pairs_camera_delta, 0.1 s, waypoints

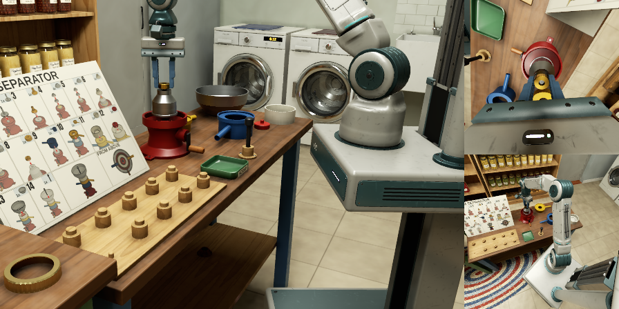R -184 -193 1267, -3 94 34, -100 -1 -5, 29. Base. Camera 451, 3 -94 -34

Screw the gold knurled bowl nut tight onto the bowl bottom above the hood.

position x=+1 y=-1 z=+1 rotation rx=-0.9 ry=+37.9 rz=+13.5 grip=-4 | base forward=+0 left=+0 turn_left=-0.1
